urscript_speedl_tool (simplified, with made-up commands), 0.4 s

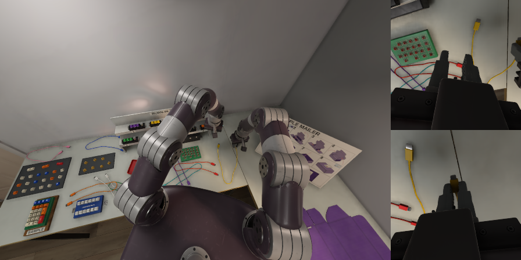R 259 814 466, -2 100 6, 98 0 18, 11. L 101 717 489, 2 100 6, 98 0 -22, 25. Base. Camera 901, 0 81 59, 100 0 0

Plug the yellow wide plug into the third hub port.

right: speedl(in_tool([-0.194, 0.095, -0.105, -0.01, -0.04, 0.00]), a=5)
right: rq_move(255)
left: speedl(in_tool([0.040, 0.112, 0.167, -0.02, 0.13, 0.20]), a=5)
left: rq_move(188)
set_base([0.000, 0.000, 0.000])
